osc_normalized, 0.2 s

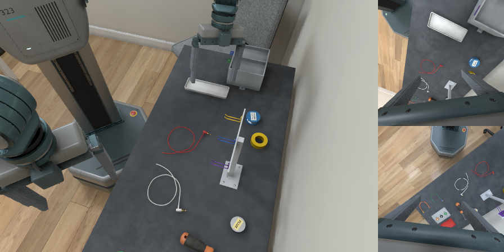R 705 -16 350, 0 0 -100, 0 100 0, 128. L 465 436 206, 25 -25 -93, 24 95 -19, 128. Camera 963 111 846, -48 23 -85, 45 89 -2

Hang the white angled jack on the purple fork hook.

[0.000, 0.000, 0.000, 0.000, 0.000, 0.000, -1.00, 0.042, -0.128, -0.023, -0.021, -0.052, -0.073, -1.00]
